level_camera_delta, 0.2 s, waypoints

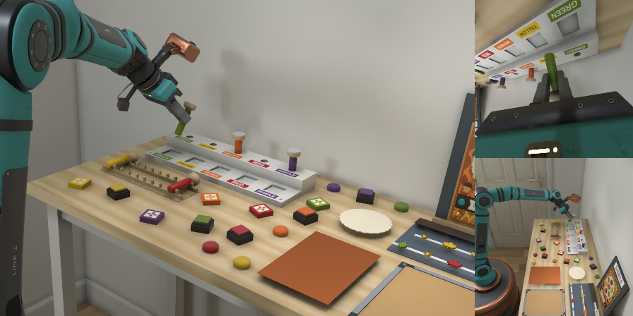R -111 457 1402, 56 75 34, -59 8 80, 16. Base. Camera 1380, 2 37 93, 100 -5 0

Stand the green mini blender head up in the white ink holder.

R505502562529507468492 B500500500
